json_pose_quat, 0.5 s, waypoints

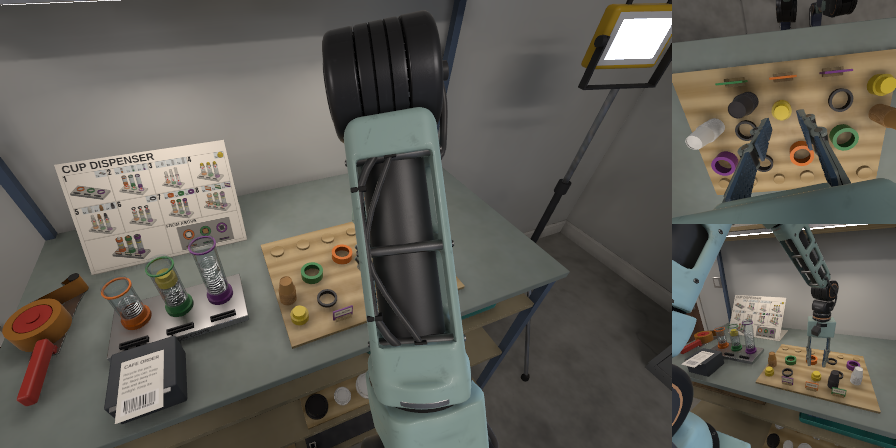R 484 -178 101, -1 0 -100, -17 99 0, 46. Base. Camera -1 104 691, 71 -27 -65, -36 -93 0
{"arm": {"position": [0.484, -0.178, 0.101], "rotation": [0.004, 0.083, -0.997, -0.001], "gripper": 0.046}, "base": [0.000, 0.000, 0.000]}

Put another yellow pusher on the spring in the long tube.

{"arm": {"position": [0.484, -0.185, 0.089], "rotation": [0.003, 0.084, -0.996, 0.000]}}
